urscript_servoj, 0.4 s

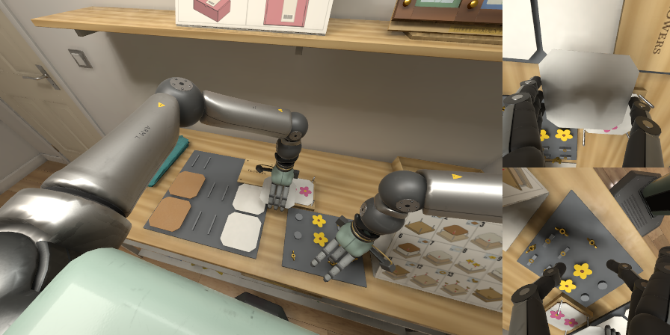R joints 103 38 -121 129 -66 -7 32, 388 -178 101, 1 -1 -100, -82 57 -1, 62, tips 0 -41 145, 23 102 130, 0 39 146, -23 103 129. L joints 93 13 -111 83 -71 6 -15, 550 52 84, -1 1 -100, 100 8 -1, 126, tips 0 76 144, 23 -73 147, 0 -73 147, -23 -73 147. Torso joints 766. Base. Head 19 49. Camera 130 25 690, 62 21 -75, 32 -95 0
servoj([1.7967, 0.6699, -2.1091, 2.2529, -1.1578, -0.1195, 0.5516]) # right
rq_move(129) # right
set_thumb([0.000, -0.041, 0.145]) # right
set_index([0.023, 0.102, 0.130]) # right
set_middle([0.000, 0.039, 0.146]) # right
set_ring([-0.023, 0.103, 0.129]) # right
servoj([1.6236, 0.2226, -1.9352, 1.4455, -1.2345, 0.0986, -0.2603]) # left
rq_move(0) # left
set_thumb([0.000, 0.076, 0.144]) # left
set_index([0.023, -0.073, 0.147]) # left
set_middle([0.000, -0.073, 0.147]) # left
set_ring([-0.023, -0.073, 0.147]) # left
set_torso([0.766])
set_base([0.000, 0.000, 0.0000])
set_head([0.3286, 0.8496])

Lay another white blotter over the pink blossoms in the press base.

servoj([1.7967, 0.6705, -2.1089, 2.2540, -1.1575, -0.1197, 0.5520]) # right
rq_move(127) # right
servoj([1.5827, -0.0901, -1.9867, 0.9376, -1.2381, 0.2500, -0.4216]) # left
rq_move(18) # left
set_thumb([0.000, 0.073, 0.146]) # left
set_index([0.023, -0.072, 0.147]) # left
set_middle([0.000, -0.072, 0.148]) # left
set_ring([-0.023, -0.072, 0.148]) # left
set_base([0.000, 0.000, -0.0003])
